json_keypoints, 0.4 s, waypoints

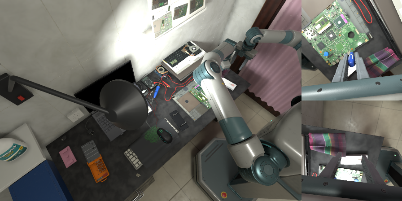R 497 -349 148, 0 0 -100, -100 1 0, 61. L 553 -212 119, 0 0 -100, 88 -48 0, 19. Base. Camera 252 577 1131, 39 -27 -88, -65 -76 -5
{"right": {"points": [497.1, -349.0, 267.7, 537.3, -348.9, 147.7, 456.8, -348.1, 147.8]}, "left": {"points": [552.5, -211.8, 238.7, 570.0, -221.0, 118.7, 535.6, -202.3, 118.7]}, "base": [0.0, 0.0, 0.000]}

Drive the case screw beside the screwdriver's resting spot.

{"right": {"points": [497.2, -349.3, 267.6, 537.5, -348.9, 147.6, 457.0, -348.4, 147.6]}, "left": {"points": [552.7, -212.2, 236.6, 560.3, -218.5, 116.6, 545.4, -205.2, 116.6]}, "base": [0.2, -0.4, 0.001]}
